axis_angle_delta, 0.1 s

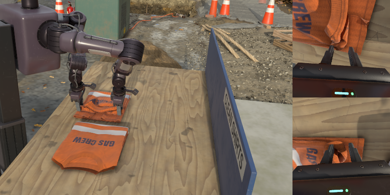R 420 -192 48, 18 16 -97, -72 -65 -24, 38. L 271 -25 47, 19 16 -97, -73 -64 -25, 38. Base. Camera -533 -1421 867, 62 66 -43, 75 -66 5

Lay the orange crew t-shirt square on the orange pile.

right position: 0.0 0.1 -0.1
left position: 0.0 0.2 -0.1
base: 0.0 0.0 0.0
